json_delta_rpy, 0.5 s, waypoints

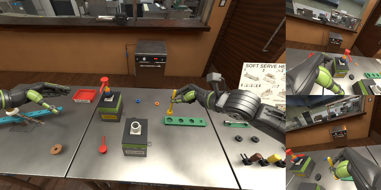R 472 -44 1088, 4 76 -64, 100 -6 0, 0, tips 15 38 124, 16 59 125, 7 45 65, -10 42 58, -22 41 52. L 363 374 1115, 25 -73 -64, -94 -33 0, 96, tips 15 12 123, 21 -106 124, 4 -106 125, -13 -107 122, -28 -104 102. Base. Head 11 43. Camera 103 17 1437, 72 13 -68, 18 -98 0

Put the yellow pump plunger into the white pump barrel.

{"right": {"position": {"x": -75.3, "y": 98.4, "z": 59.9}, "rotation": {"roll": 0.5, "pitch": 0.1, "yaw": 20.3}, "thumb": {"thumb_x": 2.5, "thumb_y": 13.8, "thumb_z": -5.0}, "index": {"index_x": 2.7, "index_y": -13.9, "index_z": -5.0}, "middle": {"middle_x": 0.0, "middle_y": 0.0, "middle_z": -1.5}, "ring": {"ring_x": 0.1, "ring_y": 0.6, "ring_z": -1.5}, "little": {"little_x": 0.2, "little_y": 1.0, "little_z": -0.4}}, "left": {"position": {"x": 0.2, "y": 0.4, "z": -0.1}}, "base": {"forward": -0.1, "left": -0.1, "turn_left": 0.0}}
